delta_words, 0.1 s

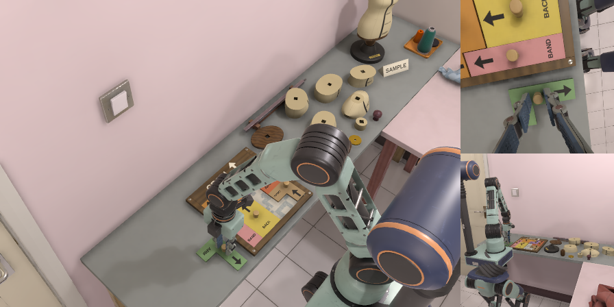R -12 1250 655, 0 100 0, 79 0 -62, 27. Base. Camera 1284, 0 78 62, 100 0 0

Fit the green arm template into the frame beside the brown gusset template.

R down 1 tipaway 0 close 27 B500500500
